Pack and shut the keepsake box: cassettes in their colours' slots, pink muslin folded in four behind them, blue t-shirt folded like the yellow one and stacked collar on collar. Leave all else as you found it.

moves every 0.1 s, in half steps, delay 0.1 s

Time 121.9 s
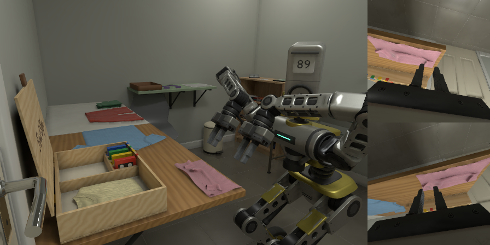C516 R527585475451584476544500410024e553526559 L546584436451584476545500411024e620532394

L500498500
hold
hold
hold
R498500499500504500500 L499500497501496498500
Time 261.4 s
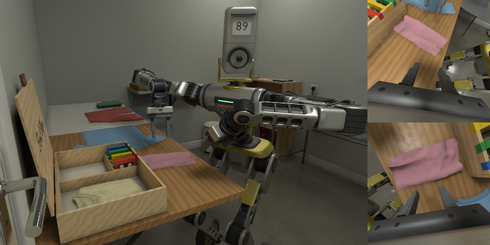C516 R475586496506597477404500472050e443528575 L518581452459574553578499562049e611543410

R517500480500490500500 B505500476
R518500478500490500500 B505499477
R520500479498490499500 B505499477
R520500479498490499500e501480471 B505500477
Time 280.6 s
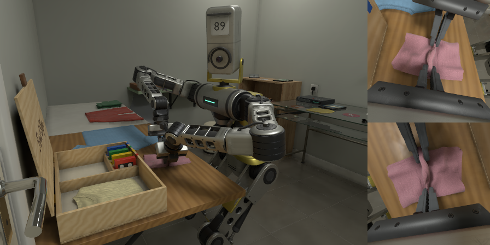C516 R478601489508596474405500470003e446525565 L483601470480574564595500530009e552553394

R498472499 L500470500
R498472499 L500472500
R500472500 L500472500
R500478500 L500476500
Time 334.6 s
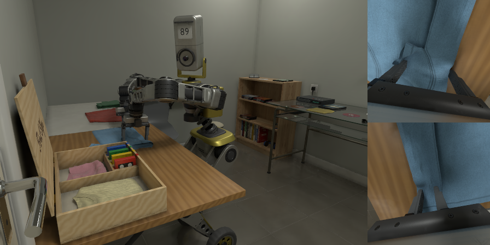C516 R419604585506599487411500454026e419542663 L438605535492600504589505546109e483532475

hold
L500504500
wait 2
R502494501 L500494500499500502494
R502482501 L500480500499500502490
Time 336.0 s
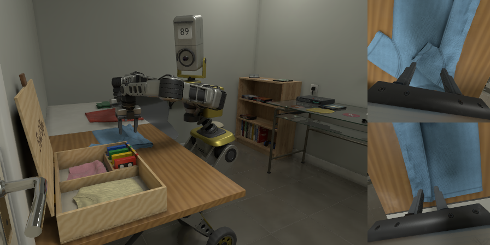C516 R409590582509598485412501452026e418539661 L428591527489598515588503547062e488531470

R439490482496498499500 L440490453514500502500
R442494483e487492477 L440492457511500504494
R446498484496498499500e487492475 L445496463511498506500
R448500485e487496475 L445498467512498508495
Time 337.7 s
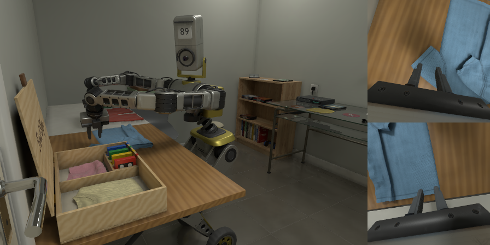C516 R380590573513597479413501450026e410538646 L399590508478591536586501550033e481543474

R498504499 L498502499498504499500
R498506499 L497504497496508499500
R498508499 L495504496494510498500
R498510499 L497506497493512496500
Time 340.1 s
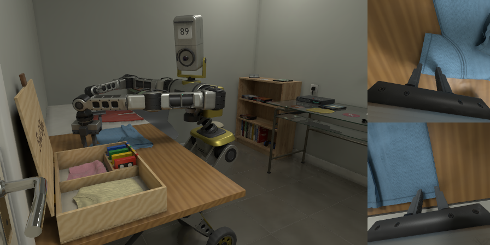C516 R378603574512597479413500450029e410543646 L394603504501599514600499498033e466547499

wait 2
R500502500 L500502500
R500504500 L500506500
R500506500
L500504500
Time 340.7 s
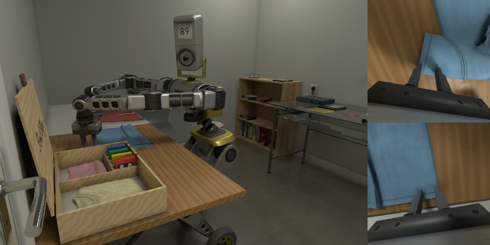C516 R378603574512597479413500450029e410543646 L394604504501599514600499498033e466547499

R500502500 L500506500
R500504500 L500508500
L501508498500500500497
R500502500 L501508498
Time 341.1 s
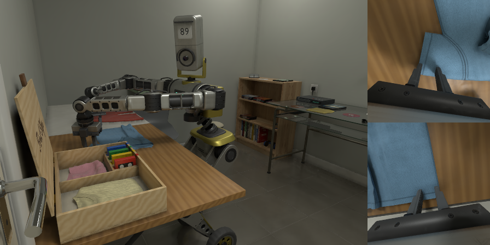C516 R378604574512597479413500450029e410543646 L394605504501599514600500498030e466548499

R500504500500500500497 L500510500
L500512500
R500504500
R500504500
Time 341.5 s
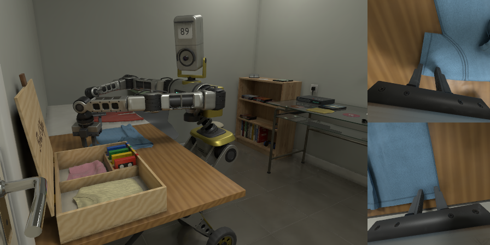C516 R378604574512597479413500450026e410544646 L394605504500599514600500498030e466548499

R498506499 L501512498500500500503
R498506499500500500497 L501510498500500500497
R500506500 L503510499501500498500
R502506501500500500497 L504510499501500498492
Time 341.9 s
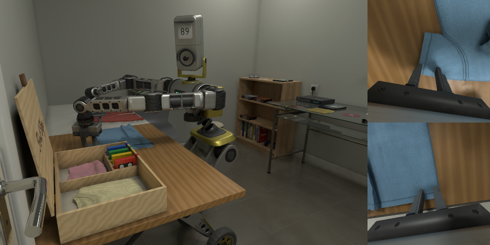C516 R378605574512597479413500450024e410544646 L394605504500599514600501498028e466548498

R504508501 L506510500
R504508501501500498495 L506510500501500498496
R505506504501500498500 L506510500
R503508503500500500496 L506510500501500498495
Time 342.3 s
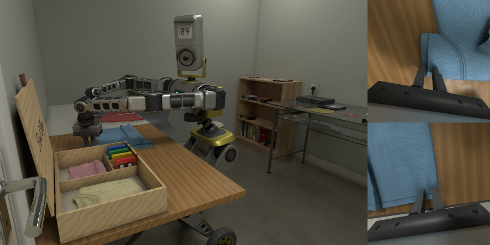C516 R379605574512597479413500450016e410544647 L395605504500599514600500498018e467548496

R503508503
R503508503501500498497 L506512500501500498496
R505508504 L506510500
R505508504501500498495 L506510500501500498495
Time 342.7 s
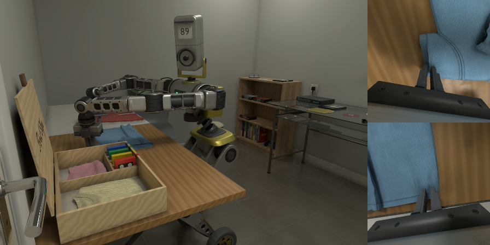C516 R379605574512597478413499450010e410544647 L396605504500599514600501498009e468547494

R507508504503500499495 L508510501
R507508504 L511510499
hold
R503508503 L504512499
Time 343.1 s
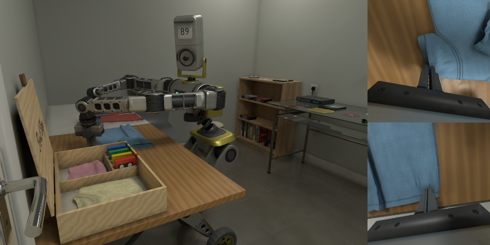C516 R380605575512597479413500450000e411544648 L397605504500599514600501498004e469547491

hold
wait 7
R500502500500500500500
R502502501
R502500501
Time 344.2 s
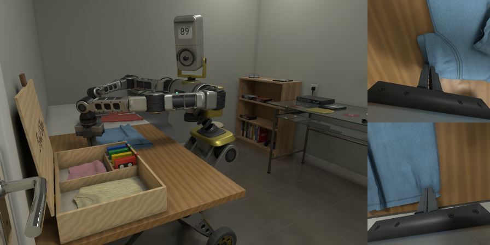C516 R381604575511597479413499450000e411544648 L397605504500599514600501498004e469547491

R500496500501500498500
R500492500
R498492499500500500515
R498494499
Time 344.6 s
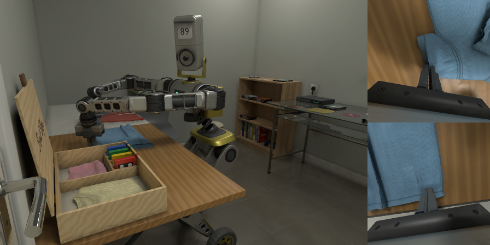C516 R381603575512597479413500450000e411543649 L397605504500599514600501498004e469547491

R499494497499500502520
R499496496
R497498495
hold
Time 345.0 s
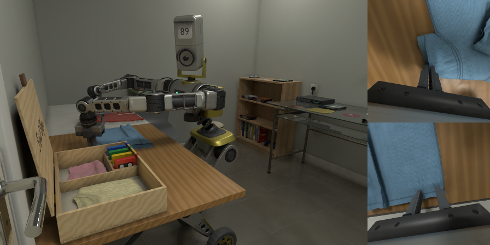C516 R381602575511597479413499450033e411543648 L397605504500599514600501498004e469547491

R498500499498500499500
R500502500
R500502500
hold
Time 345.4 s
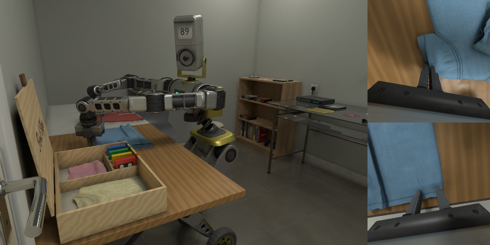C516 R381602575511597478413499450033e411543649 L397605504500599514600501498004e469547491

hold
R497502497
R496502494
R496502494
R495504496
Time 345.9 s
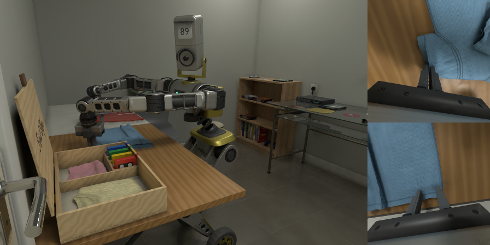C516 R380602574511597478413499450033e410543648 L397605504500599514600501498004e469547491

R495502496
hold
hold
R500502500
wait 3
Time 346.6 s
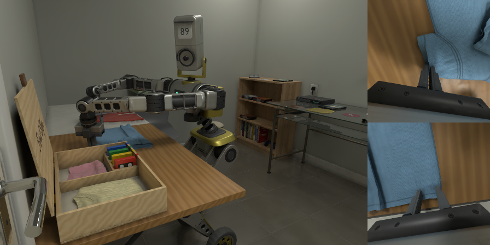C516 R379603574511597478413499450033e410543647 L397605504500599514600501498004e469547491

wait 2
R498504499
R498508499
R501510498
R501508498
R500506500
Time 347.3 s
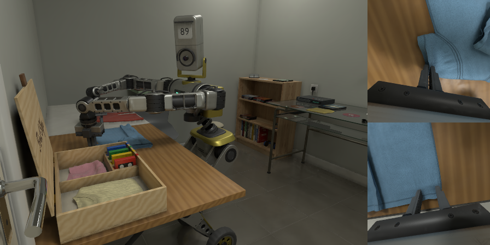C516 R379604573511597478413499450033e410544647 L397605504500599514600501498004e469547491

R500506500
R500508500
hold
R500510500
R500512500
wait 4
R500512500502500501494
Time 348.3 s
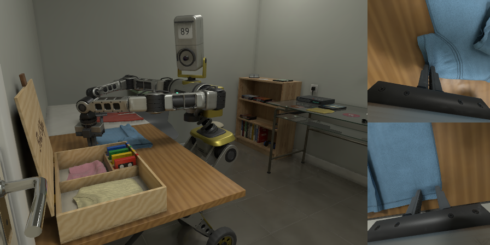C516 R379605573511597478413499450033e410544647 L397605504500599514600501498004e469547491

R502512501
R501512503500500500495
R501512503
R501512503500500500495
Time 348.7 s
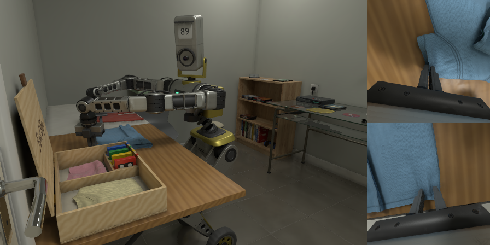C516 R380605574511597478413499450023e410544647 L398605504500599514600501498004e469547491

R503512503
R503512503500500500495
R503512503
R503512503503500499496
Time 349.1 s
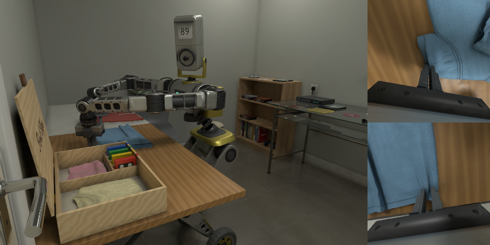C516 R380605574511597477413498450013e411544648 L398605504500599514600501498004e469547491

R505512504
R505512504500500500495
R505514504500500500495
R504514506
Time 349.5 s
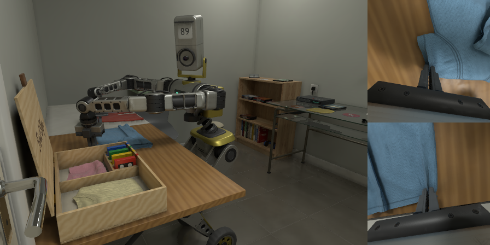C516 R381605574510597477413497450004e411544649 L398605504500599514600501498004e469547491

hold
R503514503
R503514503503500497490
hold
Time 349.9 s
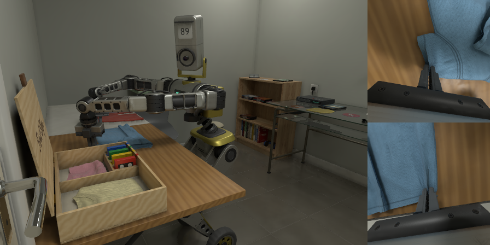C516 R381605574510597477413497450003e411544649 L398605504500599514600501498004e469547491

hold
R503512503 L504506501
R505508504 L508502502501498498500
R504504506 L509494505501496498500
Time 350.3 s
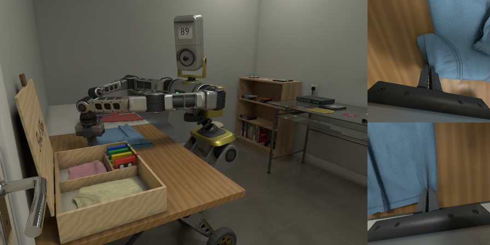C516 R382605574511597478414498450003e411544649 L398605504500599514600500498004e470547490

R506498506 L509486505501494498500
R507492504 L511478506500492500500
R508486502501500498500 L512474508500492500500
R508484502503500497500 L514472509500492500500
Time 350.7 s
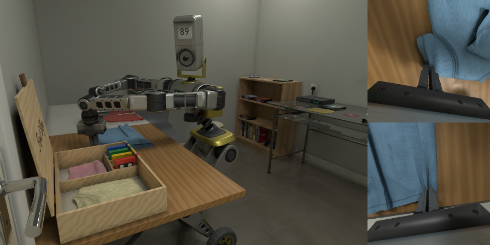C516 R383603575511597479413499450003e411544650 L400601505500599514600500503004e472544486

R507486504 L518470510501490498500
R507490504499500502500 L520468509501490498500
R507492504496500505500 L522468511500490500500
R507494504496500507500 L522470511500488500500
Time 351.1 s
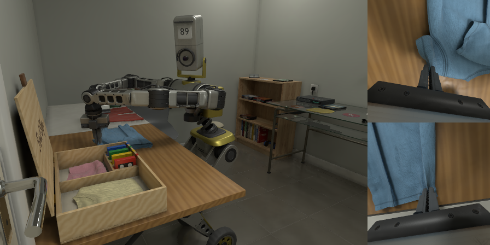C516 R385600576511597479413499450003e412543652 L405594507499599514599499511004e475540482

R508494502495500509500 L520474511500488500500
R507494504495500509500 L520480511499488502500
R507494504495500509500 L520482511498488506500
R508496502496500507500 L518482510497488510500
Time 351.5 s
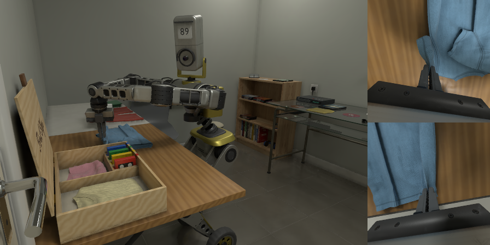C516 R386599577504597475414491450003e415543656 L409589510496599513598502520004e479536478

R506498502496500507500 L518482510497488510500
R505498504495500509500 L518484510497488510500
R507496504495500509500 L518484510497488510500
R505498504495500509500 L518484508497488510500
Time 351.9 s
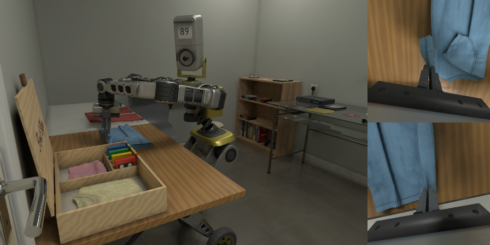C516 R388598578498596471415484451003e417543660 L413585512487599510595510529004e484532473

R505500504496500507500 L516488508494488511500
R506500502496500507500 L518488510494488511500
R506500502495500509500 L518490510497488510500
R506500502495500509500 L518492508497488510500
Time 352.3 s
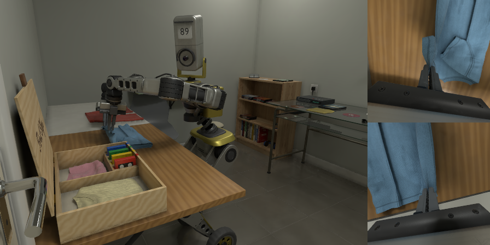C516 R389598578492594468416477451003e419544663 L417582514478597504591519537004e489529470

R503500503495500509500 L518494508497488510500
R503502503496500507500 L518494510497488510500
R503502503496500507500 L516498509497488510500
R506502502495500509500 L516502508495488509500
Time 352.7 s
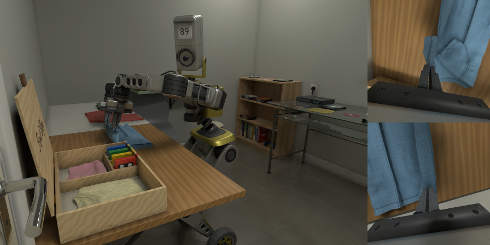C516 R390598579487593465417470452003e421545666 L421581516470596500585527545004e492526469

R506502502495500509500 L518502508493488508500e508480502
R503502503495500509500 L518504510492488510500
R503502503496500507500 L518506510493490508500
R504502501496500507500 L518508510493490508500
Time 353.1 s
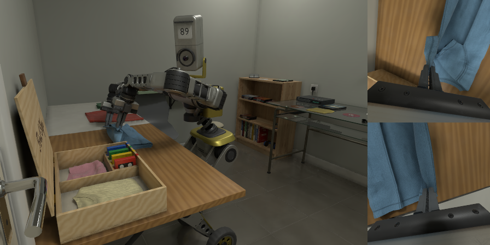C516 R391598579481590461419463454003e424546669 L425582518465593493580534550004e493523469

R504502501495500509500 L520508511493488508500
R504502501495500509500 L520510511493488508500
R506502502495500509500 L518510508493488508500
R504502501495500509500 L516510508493488508500
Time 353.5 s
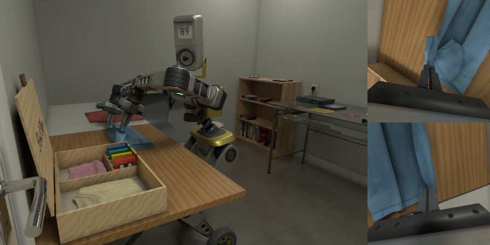C516 R392599580475587458422456455003e426547672 L429584520459590483571543556004e492521471

R503500503496500507500 L516512509493488508500
R503500503496500507500 L516514509493488508500
R503502503495500509500 L516512508493488508500
R504504501495500509500 L516510509493488508500
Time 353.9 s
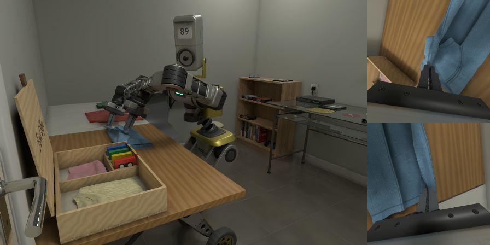C516 R392599580470584455425450457003e429548675 L432586522456586476564549559004e489520474

R502502501496500507500 L516512509491490510500
R501502503496500507500 L515514507491490510500
R503502503495500509500 L515514507491490508500
R504502501495500509500 L515516507489490507500
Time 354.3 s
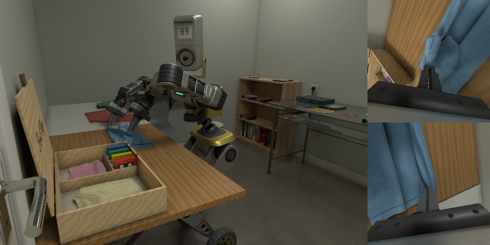C516 R393600581465581452428444459003e431548677 L436589524452581467555557560004e485519479

R504500501495500509500 L515516507489490507500
R502500501496500507500 L515516507491490508500
R502502501496500507500 L513514506494490506500
R501502503496500507500 L509514505494492506500
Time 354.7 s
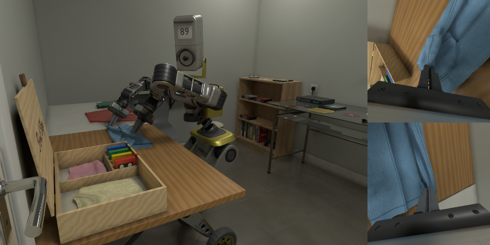C516 R393600581460577449432439461003e433549678 L439592525451576457547565560004e479520485

R502502501496500505500 L507512504494494506500
R502502501499500504500 L507510504494494504500e486500525
R502500501499500504500 L507508504495496503500
R502500501499500504500 L505506504497496501500
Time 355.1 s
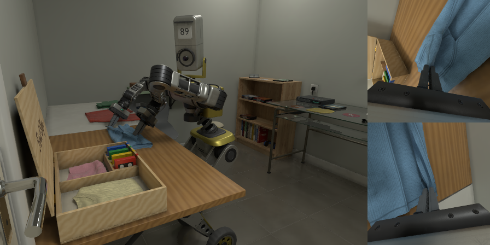C516 R394600581457574448434435462003e434550679 L441595526450572452542569559004e476521491

R500500500 L504506501497496501500
hold
hold
hold
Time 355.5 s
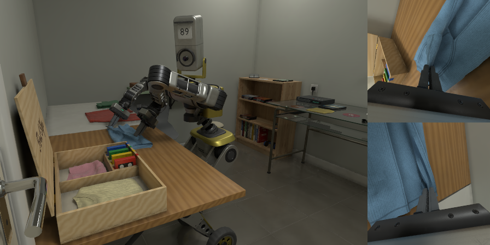C516 R394600581457573448435434462003e434550680 L441596527450571449540570559004e475521492

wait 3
R499498502
hold
R500500500
hold
hold
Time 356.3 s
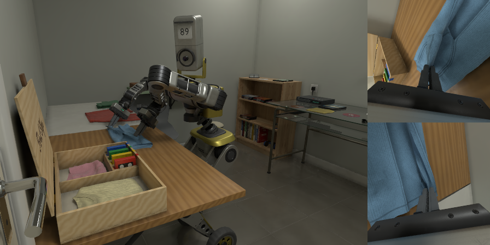C516 R394600581456573448435434462003e435550680 L441596527450571450540570559004e475521492

R500498500500500500510 L500500500500500500510
R502496501500500500515 L502500501500500500517
R502494501
R500494500499500502511 L504498501500500500513
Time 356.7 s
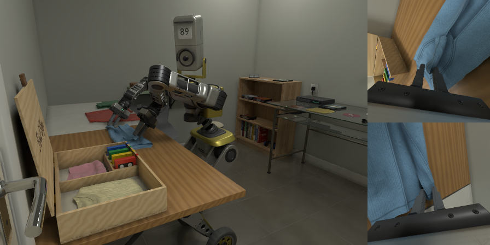C516 R394599581457573448435434462018e435550680 L442596527450571450540570559021e475521492

R500494500
R502494501500500500507 L501498503500500500508
R502494501
L502498501
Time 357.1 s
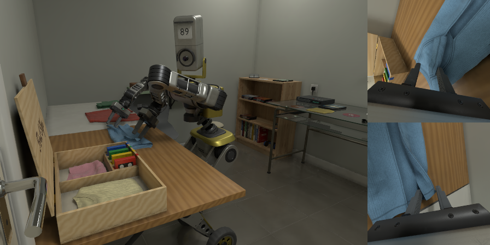C516 R394598582456573447435434462036e435549680 L442595527450571450540570559042e475521492

R500498500
L500500500
hold
hold
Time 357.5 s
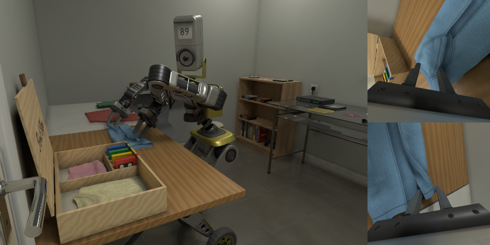C516 R394598582456573447435434462036e435549680 L442595527450571450540570559042e475521492

hold
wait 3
R500500500501500498500 L500500500503500499500
R500500500501500496504 L500500500505500497505
R498500499504500493500 L498500499508500496500
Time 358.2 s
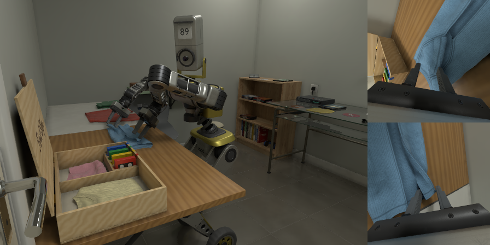C516 R394598582457574448434435462037e435549680 L442595527451572450541569560044e475521491

R496500499507500492503 L496500499508502494504
R496500499509502490500 L497500497511502491500
R499502497510502489503 L499502497514500490505
R497502497510502489500 L497502497514500490500
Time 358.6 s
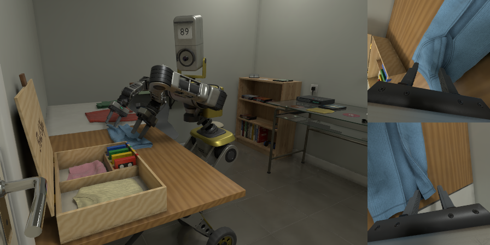C516 R394598581462579452430442459046e431549677 L442595527455578456545562564056e478522486

R496500499508502488504 L497502497514500490505
R496500499509502486500 L497502497514500490500
R496502499511502487500e482486479 L496500499514500490500
R496502499510500489500 L496500499514500490500
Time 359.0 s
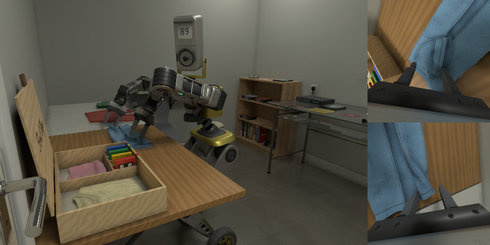C516 R393598581469586459424452456050e427547673 L441596526461585465549551570061e482523480

R496502499510500489500 L499504497514502490504
R499502497510502489500 L497504497514502490500
R499502497510502489503 L494502498514500490500
R496502499510500489500 L496502499514500490500
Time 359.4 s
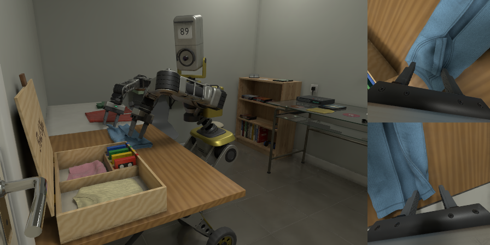C516 R393598580477591466420462454050e423545668 L440596526468591475553539575065e485526475

R496502499511500487500 L498504499514500490503
R498502499511500487500 L499504497514500490500
R498504499510502489500 L497504497514502490500
R498504499509502490500 L497504497511502491500
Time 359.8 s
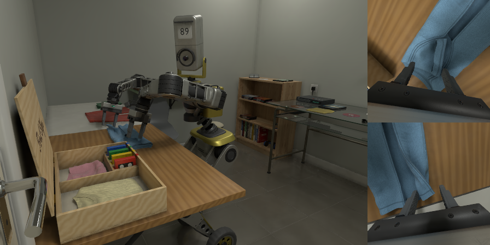C516 R392599580486595473416474451053e419544664 L440597525475596485556527578068e488529471

R499502497507500492500 L498504499509500492500
R498502499504500493500 L498504499506500494500
R498502499504500495500 L498502499506500496503
hold
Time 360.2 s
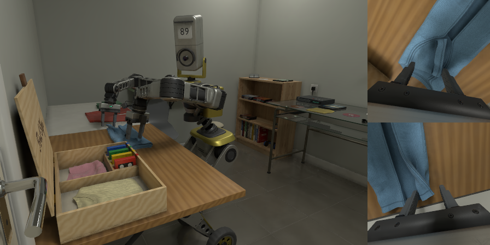C516 R391599580492597478415482451053e417543661 L439598525481598491558518579069e488531470

hold
hold
R502500501502500501500 L500500500501500498500
R502500501503500499497 L502500501503500497500
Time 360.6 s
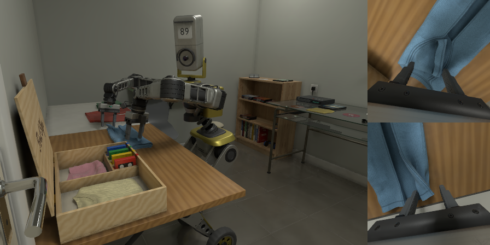C516 R392599580492598479415483451053e417543660 L439598525482598493558517580071e488531470

R501500503503500497497 L502502501504500495500
R503500503506500496500 L502502501504500495497
R504500506508500496500 L503502505506500494500
R506500506508502494495 L503500505507500492500
